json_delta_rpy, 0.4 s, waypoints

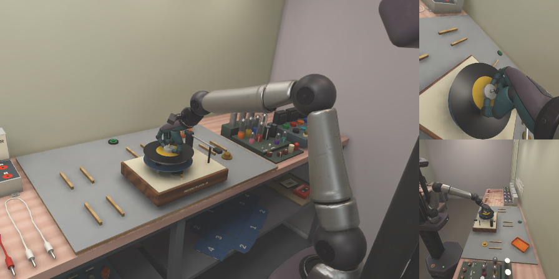R 664 61 136, 0 0 -100, 98 18 0, 19, tips 17 23 106, 17 70 107, 6 43 67, -10 40 59, -21 40 54. Base. Camera -125 645 637, 65 -64 -41, -66 -74 11

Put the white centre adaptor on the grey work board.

{"arm": {"position": {"x": 0.2, "y": -0.2, "z": 23.0}, "grip": 0.04, "thumb": {"thumb_x": 0.1, "thumb_y": 8.6, "thumb_z": -2.5}, "index": {"index_x": 1.1, "index_y": -8.0, "index_z": -2.5}, "middle": {"middle_x": 0.6, "middle_y": 0.5, "middle_z": -3.0}, "ring": {"ring_x": -0.1, "ring_y": 0.6, "ring_z": -1.7}, "little": {"little_x": -0.2, "little_y": 1.3, "little_z": -3.0}}, "base": {"forward": 0.2, "left": -0.1, "turn_left": 0.0}}
